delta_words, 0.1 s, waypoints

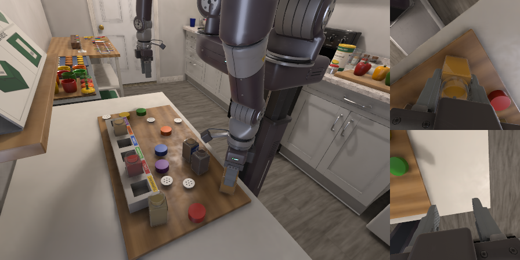R -226 332 970, 0 100 0, -47 0 88, 56. L 137 423 389, 0 100 0, -30 0 -96, 43. Base. Camera 495, 4 57 82, 100 -7 0

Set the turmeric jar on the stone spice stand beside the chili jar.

R right 0 ccw 1 L left 20 up 50 cw 19 close 8 B501500500
